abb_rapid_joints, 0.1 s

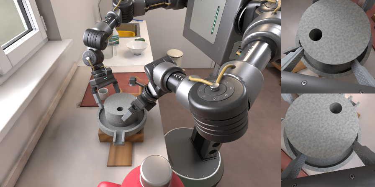R joints 85 -2 -112 55 -49 33 -157, 568 62 145, -23 47 -85, 74 65 16, 110. L joints 76 40 -99 126 -56 -43 -68, 480 160 148, 45 -27 -85, -72 -67 -16, 110. Torso joints 830. Base. Camera 574 677 659, -19 -76 -62, -97 23 0
T_ROB_R: MoveAbsJ [85.2,-1.7,-111.8,55.3,-48.9,33.3,-157.1], vmax, fine, tool0;
T_ROB_R: g_MoveTo 110.0;
T_ROB_L: MoveAbsJ [76.1,39.6,-99.3,125.6,-56.3,-43.0,-67.7], vmax, fine, tool0;
T_ROB_L: g_MoveTo 110.0;
Set_torso [829.6];
Set_base [0.0,0.0,0.0];

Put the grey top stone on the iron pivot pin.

T_ROB_R: MoveAbsJ [85.2,-1.4,-112.6,54.3,-48.1,35.0,-158.8], vmax, fine, tool0;
T_ROB_L: MoveAbsJ [75.5,40.3,-99.4,126.4,-55.9,-44.0,-68.8], vmax, fine, tool0;
T_ROB_L: g_MoveTo 109.9;
